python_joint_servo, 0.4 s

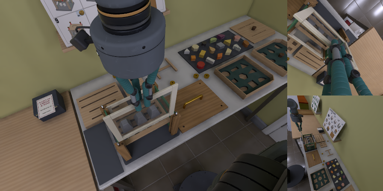R joints -67 52 -1 103 -28 95 77, 375 214 364, -1 1 -100, -100 1 1, 11. Torso joints 855. Base. Camera 192 273 670, 53 -19 -82, -46 -89 -9
arm.servo_j([-1.171, 0.912, -0.021, 1.790, -0.487, 1.651, 1.340])
arm.gripper.move(0.011)
torso.move(0.855)
base.move(0.000, 0.000, 0.000)

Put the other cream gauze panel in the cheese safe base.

arm.servo_j([-1.180, 0.930, -0.017, 1.843, -0.460, 1.576, 1.363])
arm.gripper.move(0.003)
